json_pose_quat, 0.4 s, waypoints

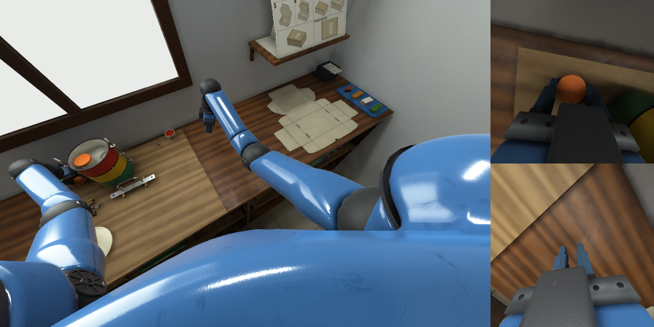R 669 15 119, 6 20 -98, 98 -20 1, 20. L 602 657 29, 32 10 -94, 29 -96 0, 57. Base. Camera 94 -17 734, 48 -13 -87, -25 -97 0
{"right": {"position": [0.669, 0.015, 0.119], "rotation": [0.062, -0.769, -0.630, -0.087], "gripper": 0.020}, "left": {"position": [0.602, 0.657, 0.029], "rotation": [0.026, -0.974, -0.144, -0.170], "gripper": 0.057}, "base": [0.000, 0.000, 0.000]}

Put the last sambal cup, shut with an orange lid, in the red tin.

{"left": {"position": [0.604, 0.654, 0.176], "rotation": [0.014, -0.982, -0.076, -0.173], "gripper": 0.047}}
